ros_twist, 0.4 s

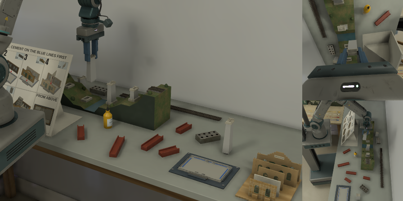R 521 -131 226, -1 0 -100, -97 22 1, 33. Camera -1038 -855 788, 88 27 -40, 30 -95 2

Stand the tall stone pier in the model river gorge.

twist: {linear: {x: 0.116, y: 0.107, z: -0.139}, angular: {x: 0.01, y: -0.01, z: 0.00}}
gripper: {position: 0.027}
